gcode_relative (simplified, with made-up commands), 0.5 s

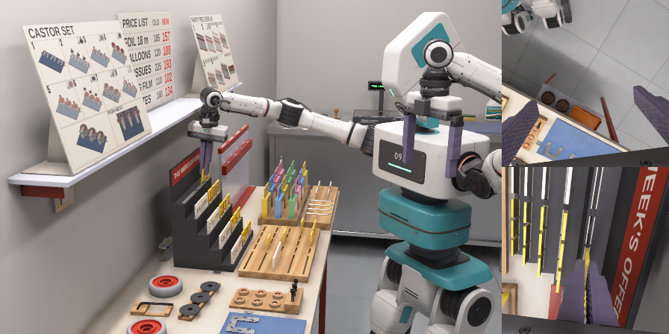R 585 -482 263, 7 -13 -99, 77 -62 14, 4. L 330 300 444, 0 0 -100, 0 100 0, 128. Base. Camera 1277 1258 807, -43 -86 -27, -89 45 -1

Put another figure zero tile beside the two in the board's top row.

T1 G91 G1 X-0.8 Y-0.6 Z-5.3 A1.8 B-1.7 C0.4 S0.0
